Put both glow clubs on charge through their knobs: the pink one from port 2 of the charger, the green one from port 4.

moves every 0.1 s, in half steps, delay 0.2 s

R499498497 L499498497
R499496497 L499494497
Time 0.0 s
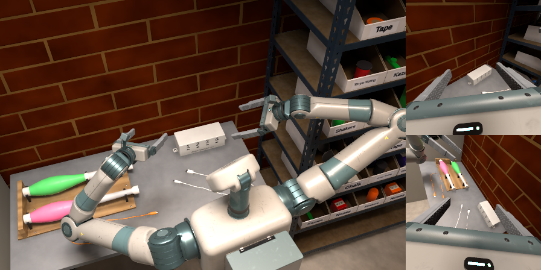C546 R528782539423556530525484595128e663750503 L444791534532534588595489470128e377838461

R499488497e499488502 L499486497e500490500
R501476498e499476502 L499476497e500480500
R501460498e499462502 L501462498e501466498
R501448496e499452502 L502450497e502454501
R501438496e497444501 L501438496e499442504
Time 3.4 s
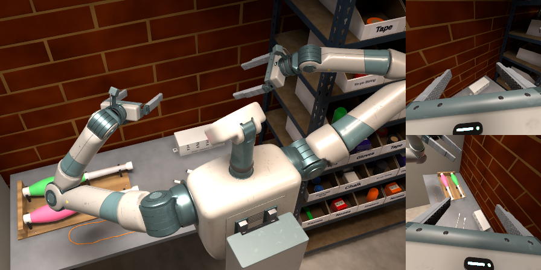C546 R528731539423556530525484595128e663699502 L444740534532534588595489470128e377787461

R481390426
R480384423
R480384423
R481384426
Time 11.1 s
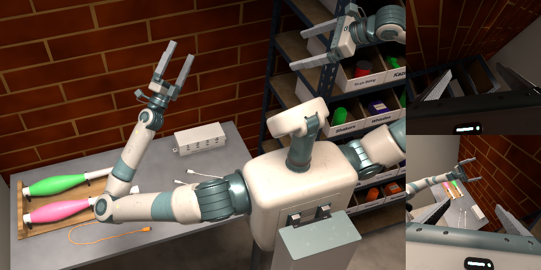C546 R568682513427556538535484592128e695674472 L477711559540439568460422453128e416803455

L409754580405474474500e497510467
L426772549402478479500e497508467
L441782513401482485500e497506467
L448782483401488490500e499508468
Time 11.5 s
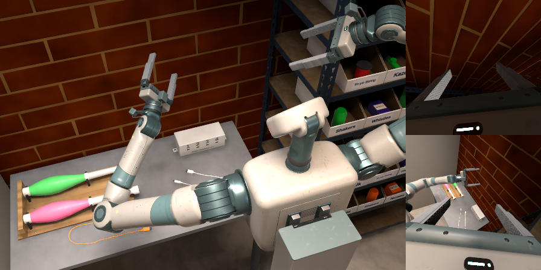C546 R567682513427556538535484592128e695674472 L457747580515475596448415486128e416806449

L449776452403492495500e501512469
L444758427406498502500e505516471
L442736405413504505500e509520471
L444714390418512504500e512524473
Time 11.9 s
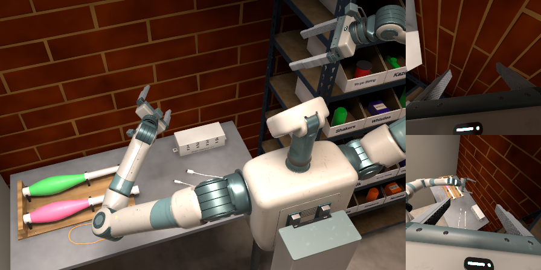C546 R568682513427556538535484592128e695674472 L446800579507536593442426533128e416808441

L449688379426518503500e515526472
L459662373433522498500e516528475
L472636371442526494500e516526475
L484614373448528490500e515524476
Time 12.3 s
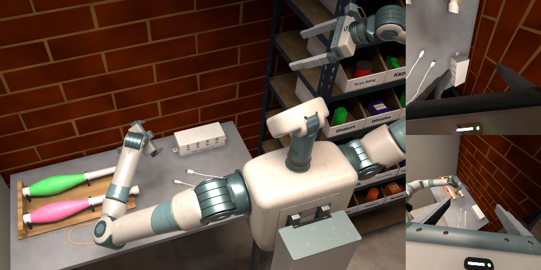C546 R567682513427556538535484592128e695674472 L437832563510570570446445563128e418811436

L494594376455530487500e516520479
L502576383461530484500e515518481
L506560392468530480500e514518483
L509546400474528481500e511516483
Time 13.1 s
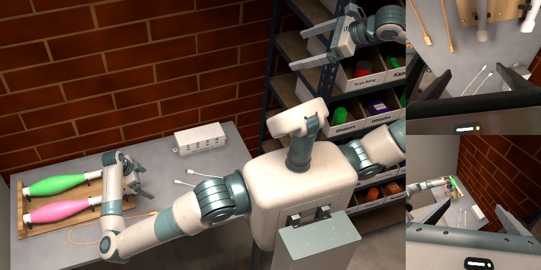C546 R567682513427556538535484592128e695674472 L435863525539589522469490595128e423818427

L509508457492512489500e506506494
L507504470495510493500e505504496
L505500482
hold
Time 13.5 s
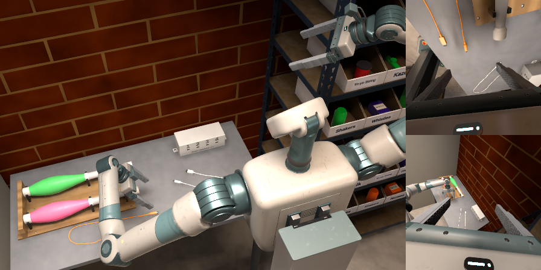C546 R567682513427556538535484592128e695674472 L436866515549587512478499598128e424820425

hold
hold
L501498498
hold
L502498496
L502496496
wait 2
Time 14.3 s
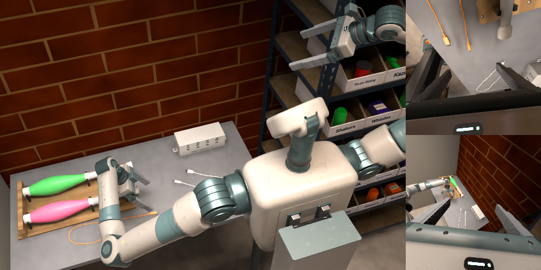C546 R567682513427556538535484592128e695674472 L437866513550586510481500598128e424820425

hold
L502518496500500500460
L504540493501500498460
L507570492501500498460
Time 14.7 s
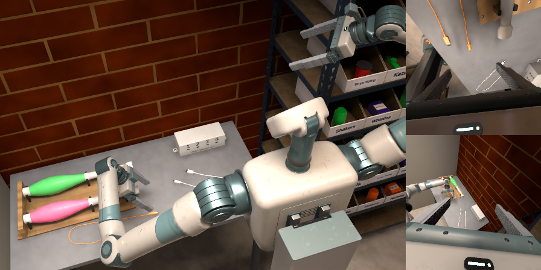C546 R567682513427556538535484592128e695674472 L437866513550586510481500598128e424820425

L507590490501500498460
L507588492500500500460
L504574493501500503486
L503552495
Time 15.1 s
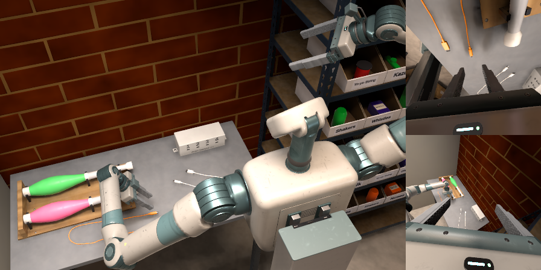C546 R567682513427556538535484592128e695674472 L437878512551585510481500598039e426823424

L502536496
L501518498
L501508498500498500500
hold
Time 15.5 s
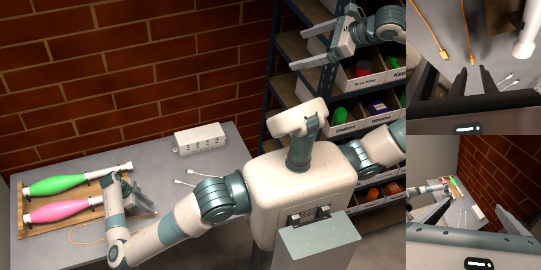C546 R567682513427556538535484592128e695674472 L438887511551586510481500598036e429825423

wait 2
L503500499
L503506499500500500486
L503522499
L503538499
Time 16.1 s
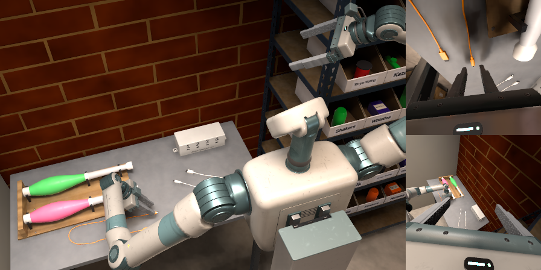C546 R567682513427556538535484592128e695674472 L438888511551585510480500598036e430826423

L503540499
L503532499
L501518498
L501510498
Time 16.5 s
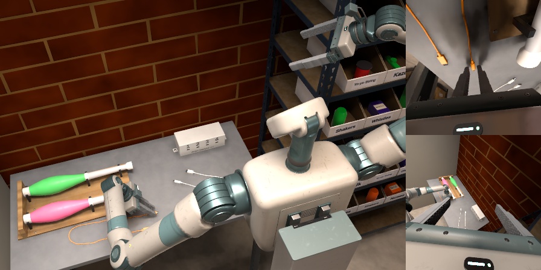C546 R567682513427556538535484592128e695674472 L438893511551585510480500598022e431827424

hold
hold
hold
hold
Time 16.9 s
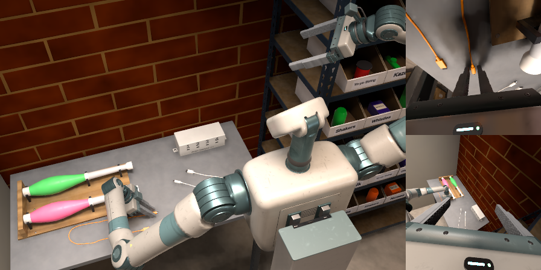C546 R567682513427556538535484592128e695674472 L438895511551585510480500598022e432828425

hold
L501498498499500502478
hold
hold
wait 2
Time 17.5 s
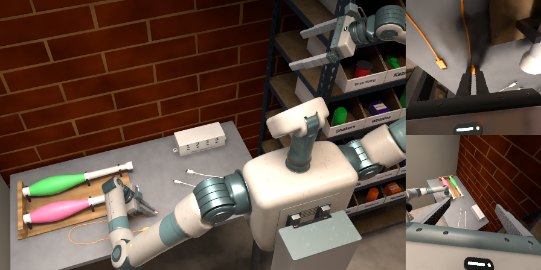C546 R567682513427556538535484592128e695674472 L438895511550586510480500598011e432828425

hold
L502484501500498500500
L501468503500492500500
L501454507502480501500e502502480
L501450512501466498500
L502452517501458498500
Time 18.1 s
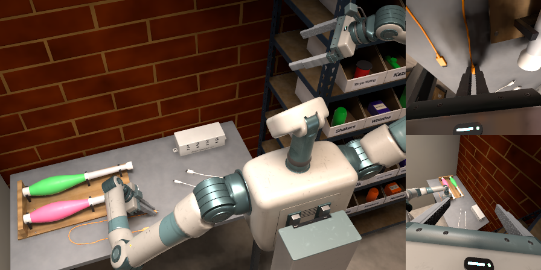C546 R567682513427556538535484592128e695674472 L438893512550586511477500597011e431828424

L501456523501454498500
L500462525500452500500
L498468529500450500500
L500472530501450498500
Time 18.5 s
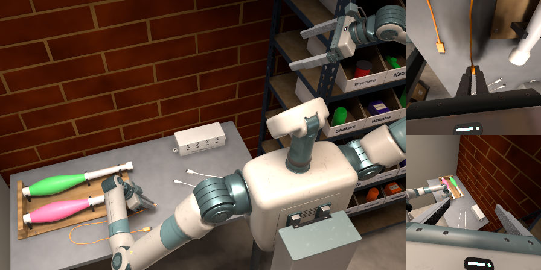C546 R567682513427556538535484592128e695674472 L438885515546586523455500589011e433829419

L499476531501452498500
L499478531500452500500
L498480533500452500500
L498482533502452501500e538528502
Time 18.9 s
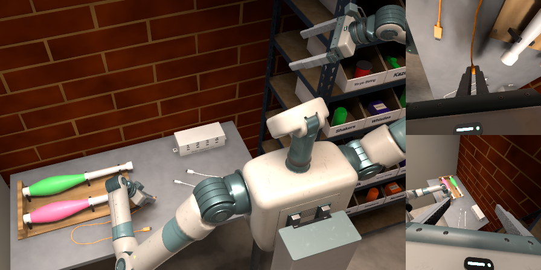C546 R567682513427556538535484592128e695674472 L437881520538586535431501573011e436831415

L498484533502452501500e540532506
L498484533500450500500e542532511
L496486532500450500500e542530516
L497488535500452500500e543530521
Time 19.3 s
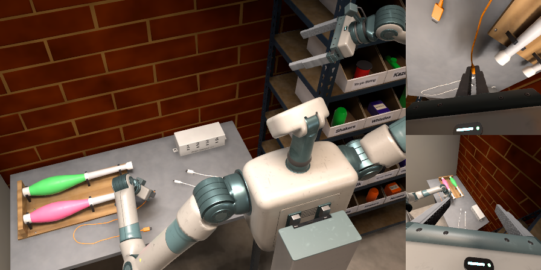C546 R567682513427556538535484592128e695674472 L437878526526586545414500551011e441835415

L497490535500452500500e545532526
L497490535500452500500
L497490535500450500500
L497492535502450501500
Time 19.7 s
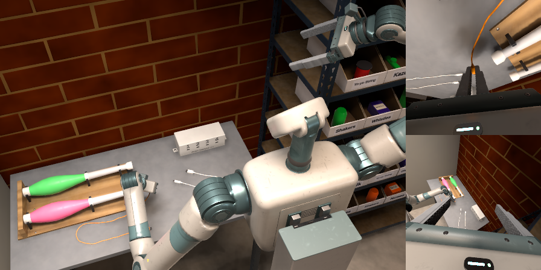C546 R568682513427556538535484592128e695674472 L436876532513586550403501524011e448840419

L494492536502452501500
L494494536500452500500
L494494536500452500500
L494494536499450502500
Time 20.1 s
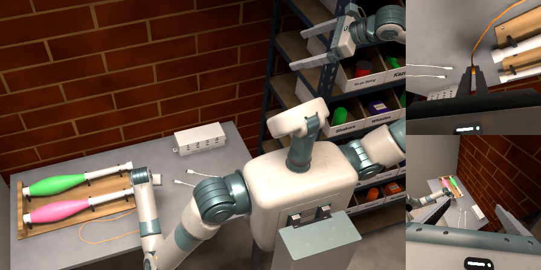C546 R568682513427556538535484592128e695674472 L435875539497585552400501492011e458846427

L495496534499450502500
L494496536499450502500
L494498536500452500500
L494498536500452500500e561510572
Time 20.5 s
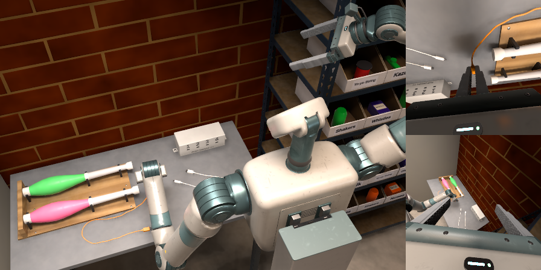C546 R568682513427556538535484592128e695674472 L434875544484586549405501467011e465849434

L493498535502452501500
L494500533500452500500
L493500535499452502500
L491500534499450502500
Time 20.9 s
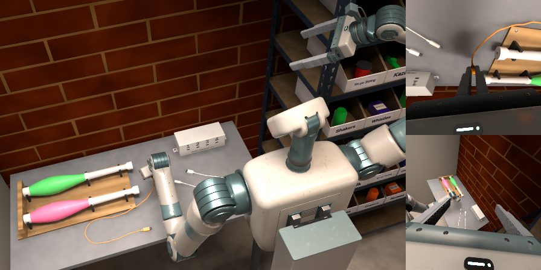C546 R568682513427556538535484592128e695674472 L433875551471586543418501442011e475851446

L491500534499450502500
L491500534500450500500
L491502534500452500500
L489504533502452501500
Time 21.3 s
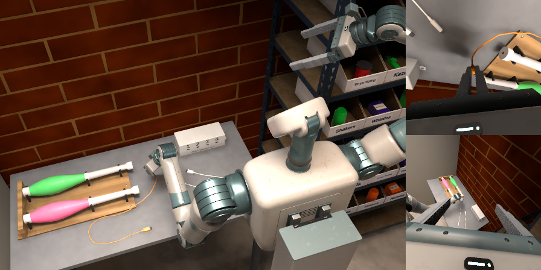C546 R568682513427556538535484592128e695674472 L431875557460586532438500421011e483850459

L489504533502452501500
L487504532500452500500
L486504531500452500500
L486506531500452500500
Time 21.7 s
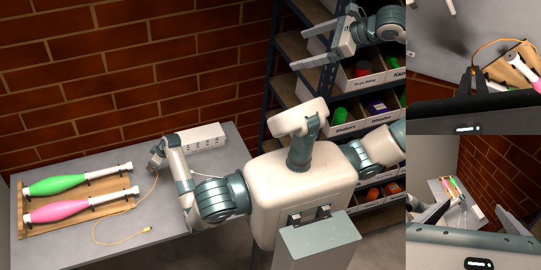C546 R568682513427556538535484592128e695674472 L429877563452586518466501406011e490844475

L486506531500452500500
L482508529500452500500
L481508526500452500500
L480510525502452501500
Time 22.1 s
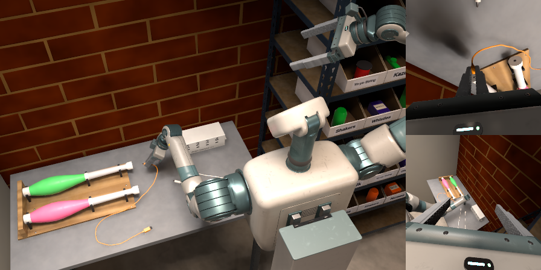C546 R568682513427556538535484592128e695674472 L427878568449586505490500400011e492839486

L477512522502454501500
L473512517502460501500
L470514513500468500500
L469514506501480498500
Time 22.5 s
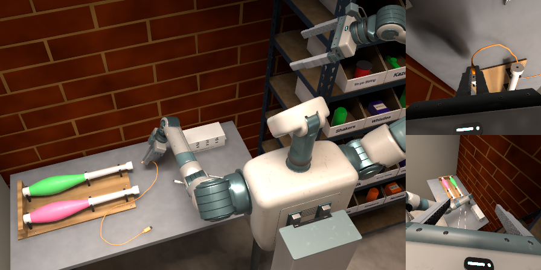C546 R568682513427556538535484592128e695674472 L423880573449586491518500402011e490828499

L470512500501490498500
L481508497
hold
L497500496
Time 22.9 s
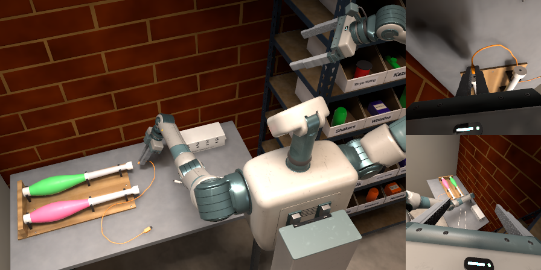C546 R568682513427556538535484592128e695674472 L418883574451586485530500405011e485820506

hold
hold
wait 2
L497498496
hold
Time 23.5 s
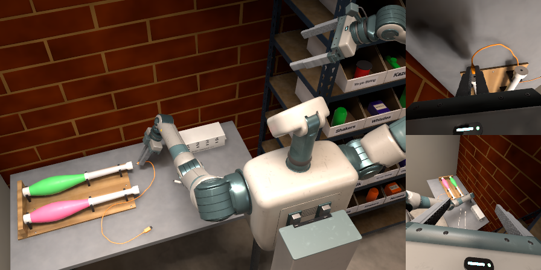C546 R568682513427556538535484592128e695674472 L418883574451586485530500405011e484820506

L497498496
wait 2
L491500495499496502500
L485500494500494504500
L481500494
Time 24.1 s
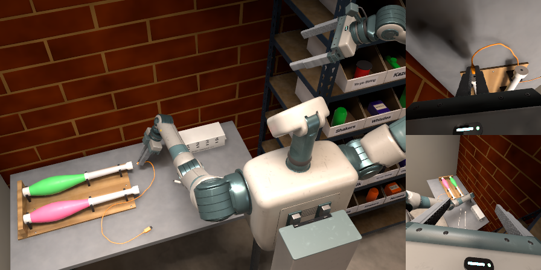C546 R568682513427556538535484592128e695674472 L418883574451586485530500405011e484820506

L483500493
L483498493500500500500
L484498491
L482498490
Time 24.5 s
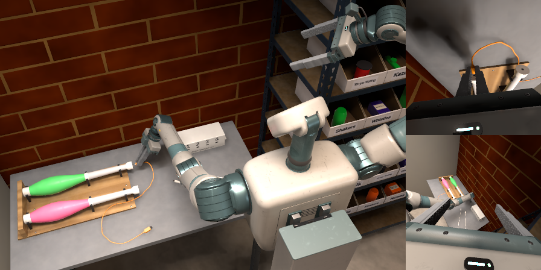C546 R568682513427556538535484592128e695674472 L415884573450585483532501405011e482818506

L478496490
L474496488
L470496488
hold
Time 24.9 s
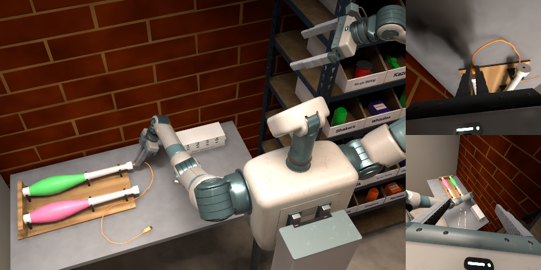C546 R568682513427556538535484592128e695674472 L413884573451585484532500405011e481818506

hold
L485498494
L494498494
L499498497
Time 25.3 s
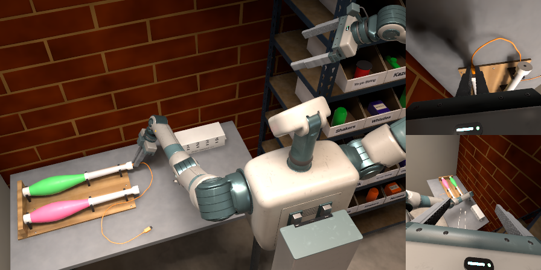C546 R569682513426556538535484592128e695674472 L412884572451586484532500405011e479818506

L502498496
L502498496
hold
hold
